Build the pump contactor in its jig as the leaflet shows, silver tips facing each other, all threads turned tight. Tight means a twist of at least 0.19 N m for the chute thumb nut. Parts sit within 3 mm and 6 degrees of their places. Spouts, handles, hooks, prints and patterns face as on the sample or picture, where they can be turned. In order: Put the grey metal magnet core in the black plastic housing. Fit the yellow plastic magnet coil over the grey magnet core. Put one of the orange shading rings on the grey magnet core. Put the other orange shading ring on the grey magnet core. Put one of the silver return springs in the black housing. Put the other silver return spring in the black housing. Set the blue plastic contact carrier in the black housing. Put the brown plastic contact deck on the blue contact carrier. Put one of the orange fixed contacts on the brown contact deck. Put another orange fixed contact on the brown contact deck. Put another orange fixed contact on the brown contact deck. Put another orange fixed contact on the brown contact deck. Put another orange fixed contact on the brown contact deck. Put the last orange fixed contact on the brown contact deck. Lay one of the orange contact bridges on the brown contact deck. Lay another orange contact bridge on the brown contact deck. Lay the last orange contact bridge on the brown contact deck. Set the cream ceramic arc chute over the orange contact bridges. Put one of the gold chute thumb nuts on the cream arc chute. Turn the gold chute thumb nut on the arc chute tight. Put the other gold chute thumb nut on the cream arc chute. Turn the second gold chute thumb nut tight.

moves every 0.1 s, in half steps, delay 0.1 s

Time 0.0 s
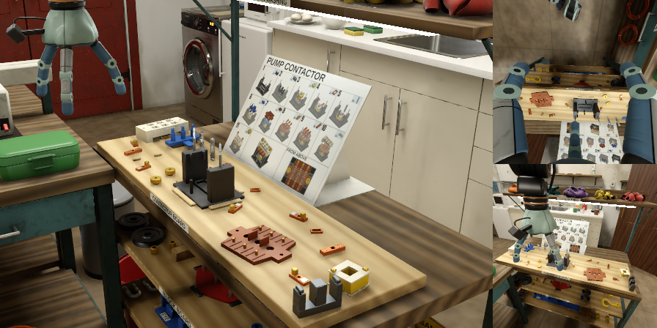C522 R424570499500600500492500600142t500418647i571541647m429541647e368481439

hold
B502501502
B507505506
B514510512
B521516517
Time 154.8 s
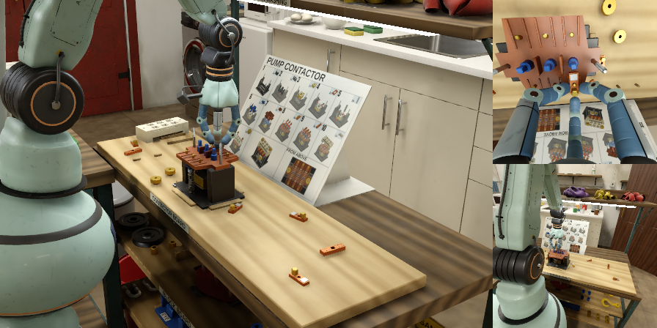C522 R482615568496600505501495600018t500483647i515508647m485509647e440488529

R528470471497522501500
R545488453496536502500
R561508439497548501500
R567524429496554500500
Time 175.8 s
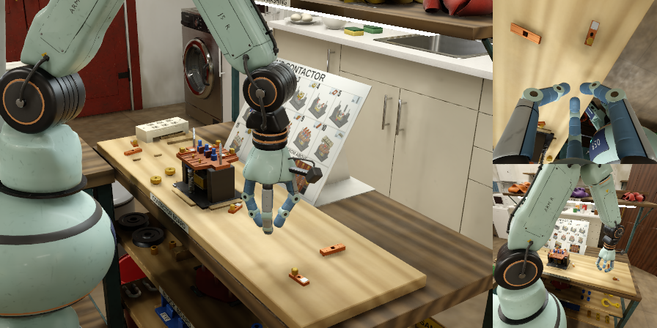C522 R511625481500600501407500464019t500483647i515509646m485509647e460495499

R539520440497528501500
R526514460498520499500
R515508476498512499500
R505504489498506499500
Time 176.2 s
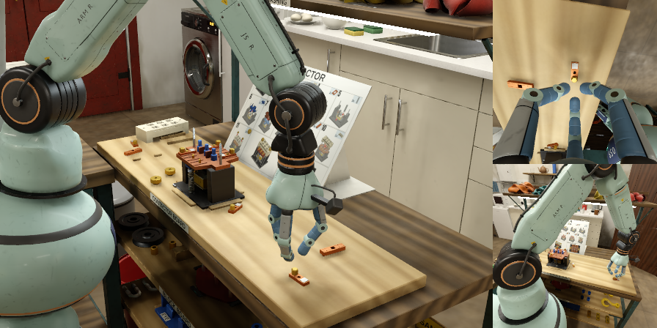C522 R520630468499600500401499486019t500483647i515509646m485509647e468502491

hold
hold
hold
hold
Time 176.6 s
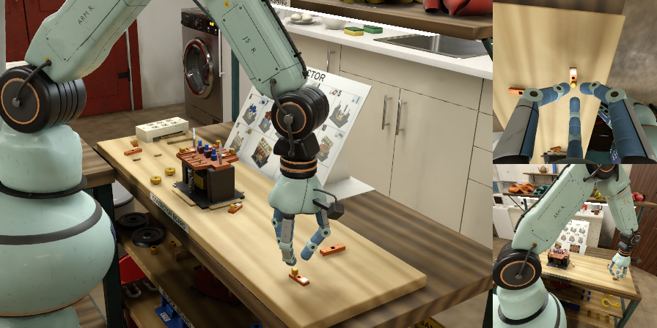C522 R520630466500600500401500489019t500483647i515509646m485509647e468503491

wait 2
R502508504
R501518506
R501528506
R501530503
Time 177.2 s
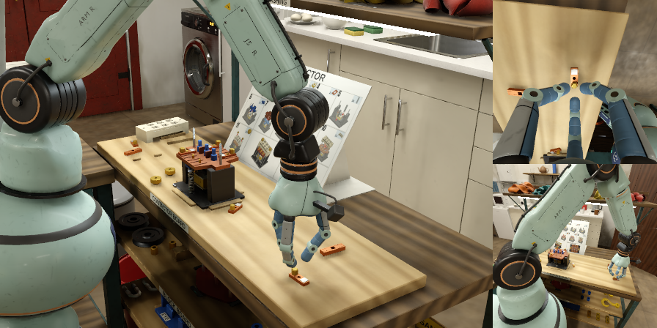C522 R520632467500600500401500489019t500483647i515509646m485509647e470504491

R500526500
R500518500
hold
R500502500
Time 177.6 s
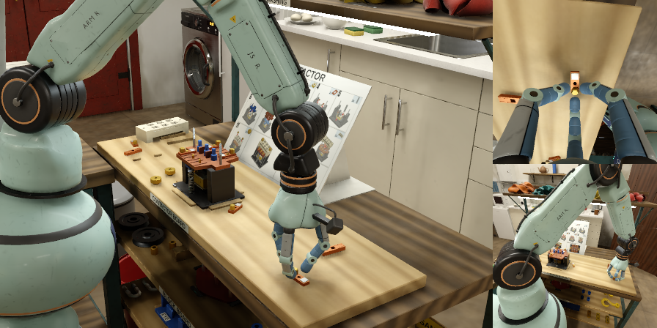C522 R520638468500600500401500489019t500483647i515509646m485509647e472507490

hold
R500502500
hold
hold
Rt500505500i496497500m504498500
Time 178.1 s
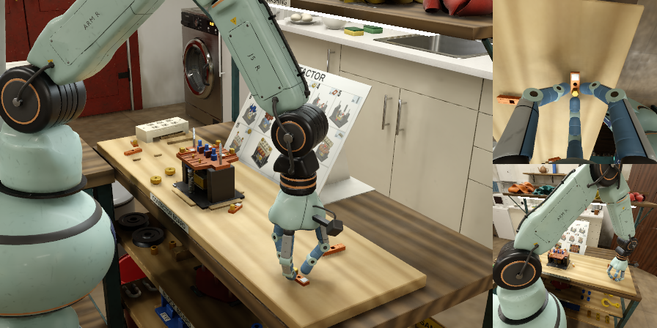C522 R520638468500600500401500489019t500483647i515509646m485509647e473507490

hold
Rt500505500i496497500m505497500
Rt500505500i496498500m505497500
Rt500505500i496498500m505497500
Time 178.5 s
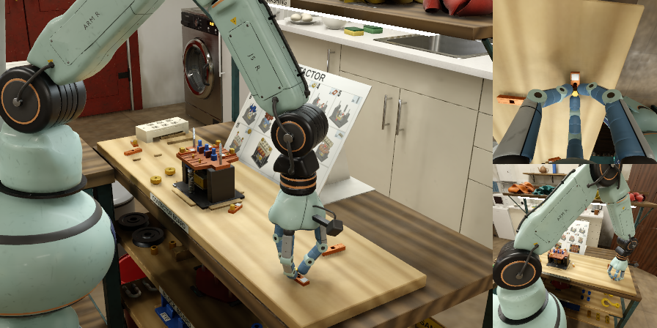C522 R520638468500600500401500489009t500488647i511506647m489506647e473507490

Rt500504498i495497497m505497497
R500500500t500511493i486492490m514492490
Rt500517489i477487483m522487483
Rt500519488i475486481m524486481
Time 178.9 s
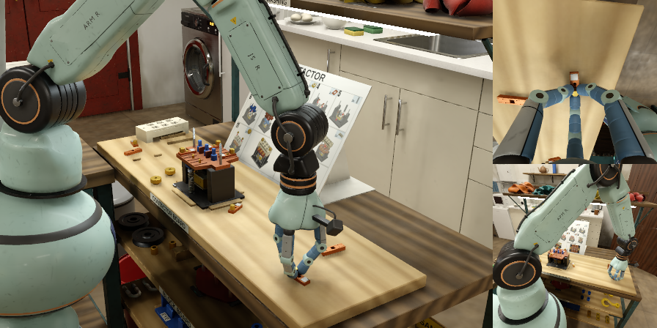C522 R520638468500600500401500489005t500490646i510506646m491505646e473507490

Ri476486482m523486482
hold
Ri477487483
hold
R500494500
R500484500
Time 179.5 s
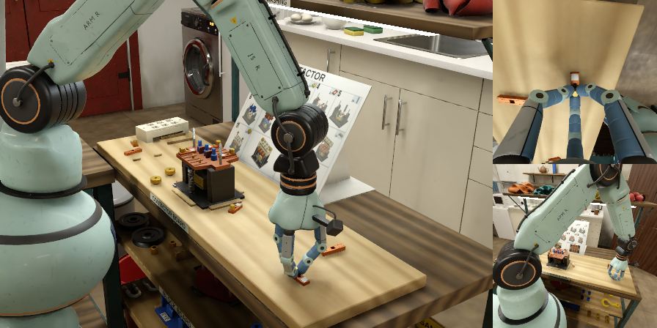C522 R521638468500600500401500489005t500490646i510505646m491505646e473507490

R497470505500496500500
R490454515500490500500
R477446535500480500500
R463446557500468500500
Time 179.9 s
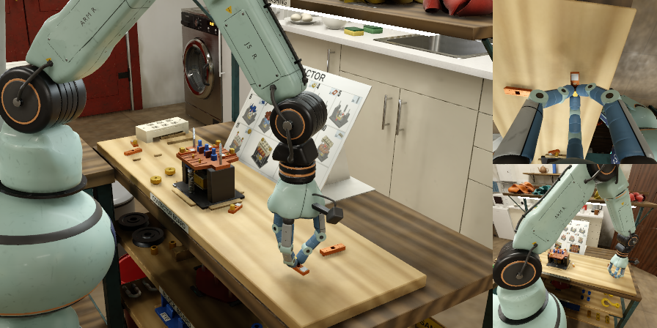C522 R520632469500600500401500485005t500490646i510505646m491505646e469503492

R452452574500458500500
R448458581502454501500
R446462584502452501500
R446462584501452503500
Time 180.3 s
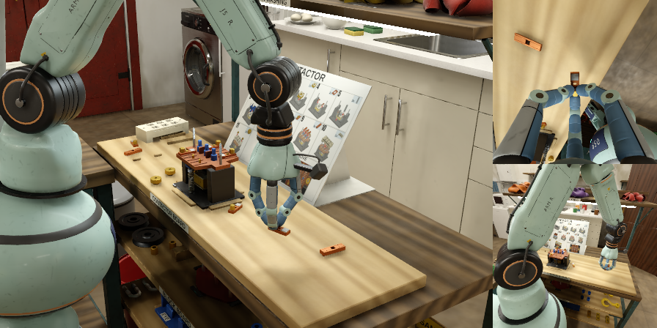C522 R510621484500600500409500458005t500490646i510505646m491505646e456493501

R445462586501452503500
R446462584502452501500
R445460586502452501500
R446462584502452501500
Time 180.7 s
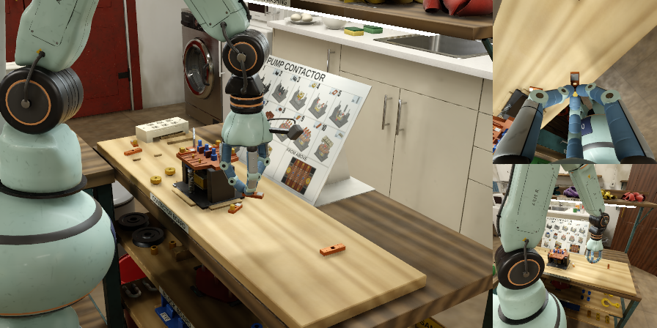C522 R498613502500600499431500428005t500490646i510505646m491505646e441485509

R445462586502450501500
R446462584502452501500
R445460586502452501500
R445460586501452503500
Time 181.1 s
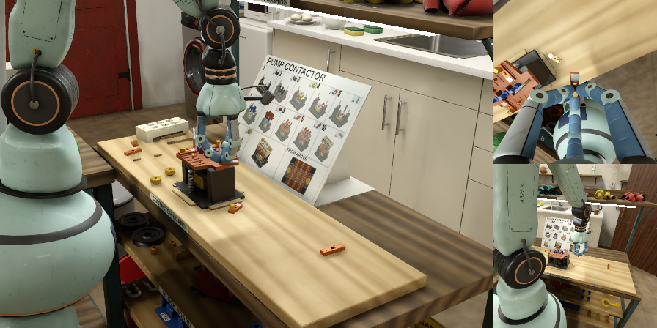C522 R486605520501600499461500408005t500490646i510505646m491505646e425480512

R447474585501452503500
R451502580502456501500
R463532562502466501500
R479554536502480501500
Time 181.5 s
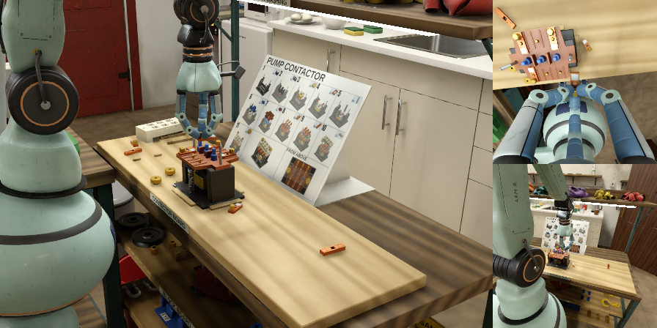C522 R474600537501600499495499400005t500490646i510505646m491505646e416479510

R493556515
R498542503502498501500
R500522500
R500508500
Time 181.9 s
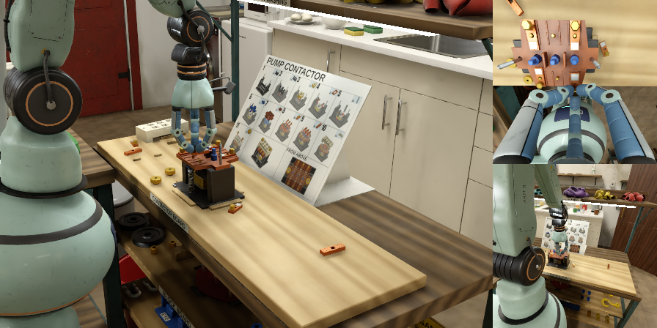C522 R471610542500600499505499400005t500490646i510505646m491505646e424480515

hold
hold
hold
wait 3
R499504502497502498500
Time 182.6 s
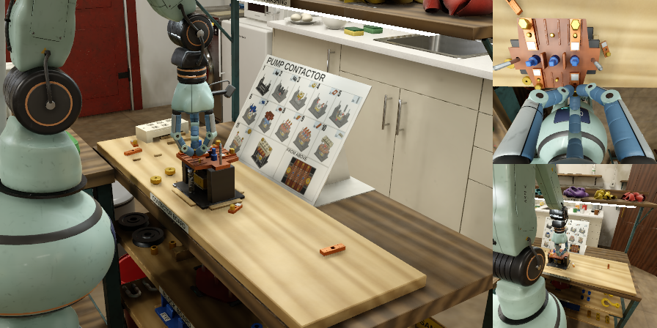C522 R471612542500600500505500400005t500490646i510505646m491505646e425481515

R499508502496504495500
R499510502496504495500
R499510502
R499510502
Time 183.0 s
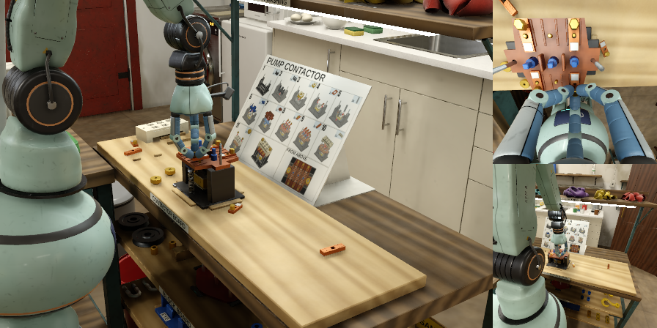C522 R471613542503600497502497400005t500490646i510505646m491505646e426481516

R500510500i477486483m523487483
R500510500
R500510500
hold
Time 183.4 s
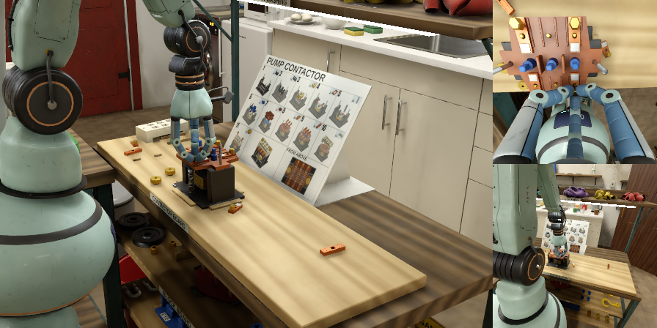C522 R471616542503600497502497400005t500490646i510505646m491505646e427482517

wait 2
Rt500510495i488493493m512493493
Rt500501500i499500500m501500500
Rt500498500i502501500m498501500
Rt500496500i504502500m497502500
Rt500496499
Rm498501500
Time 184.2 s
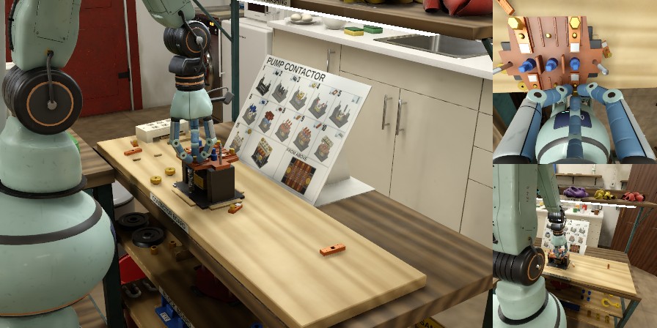C522 R471616542503600497502497400010t500487646i512507645m489507646e428482518

Rt500498500m498501500
Rt500498501m498501500
Ri501501501
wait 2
R500496500
R500490500
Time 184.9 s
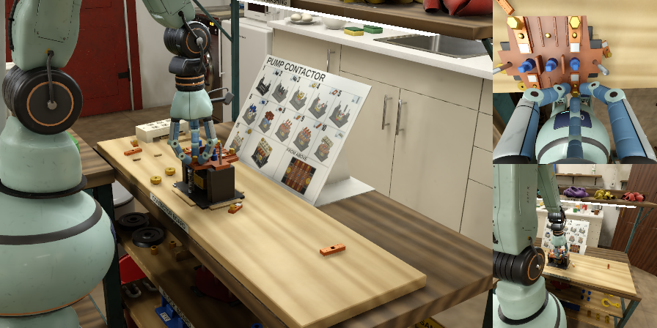C522 R471616542503600497502497400017t500484647i514508647m486508646e428482518

R500488500
R500490500
R500494500
hold
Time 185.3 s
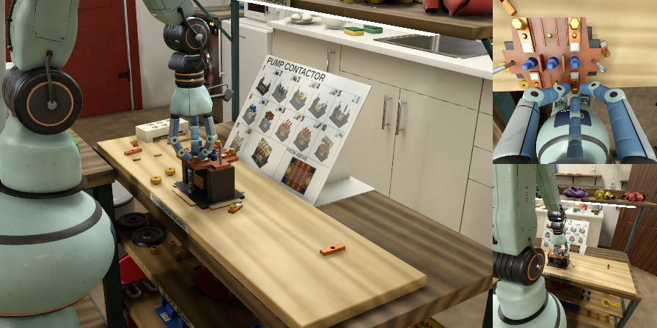C522 R471614542503600497502497400017t500484647i514508647m486508646e426481517

hold
R500490500t500496500i503502500m497502500
R500476500
R499454502500498500500
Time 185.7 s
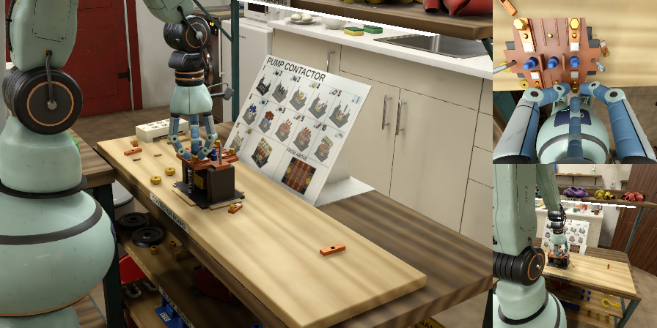C522 R471613542503600497502497400018t500483647i515509647m485509646e425481516

R496436507500494500500
R485434526497478501500
R475446550494458501500
R465480573494440501500
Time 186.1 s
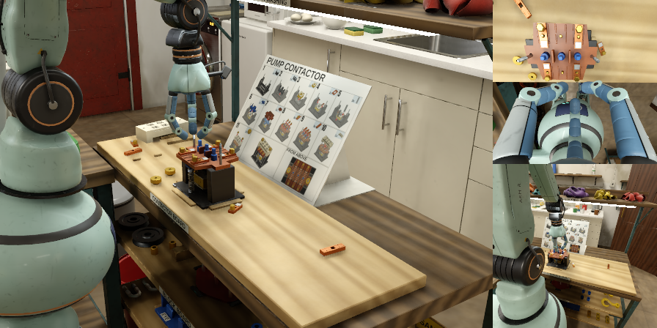C522 R469600545503600497510496401024t500480647i517510647m483510646e416479510

R458516587493428503500
R454534594493422503500
R454538594493420503500
R452536593492420505500
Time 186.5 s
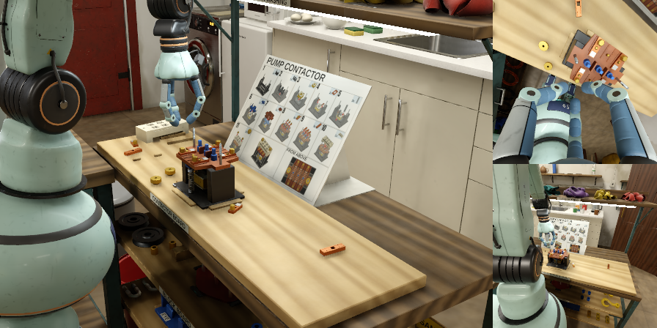C522 R461601562505600493557491418024t500480647i517510647m483510646e420480515

R452536593494422506500
R454538594493422507500
R453540596491420506500
R452538593491420506500
